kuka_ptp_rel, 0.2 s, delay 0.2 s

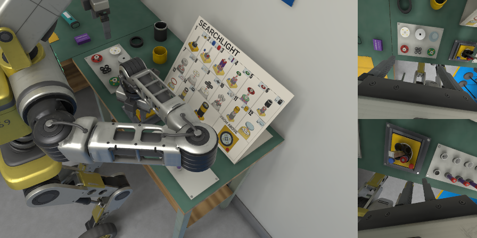R joints 96 39 -98 137 -90 83 -119, 277 -107 93, 1 0 -100, 59 -80 0, 26. L joints 115 63 -89 133 -66 99 -108, 295 215 216, 0 0 -100, 0 -100 0, 110. Torso joints 355. Base. Camera 89 -610 860, 32 46 -83, 87 -49 6

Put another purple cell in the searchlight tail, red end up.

R: PTP_REL {A1 0.32, A2 7.09, A3 -1.99, A4 -1.95, A5 -1.02, A6 -0.60, A7 -9.01}
L: PTP_REL {A1 -0.42, A2 0.18, A3 -0.28, A4 0.39, A5 -0.59, A6 -0.41, A7 0.05}
SET_torso({t1 3.7})
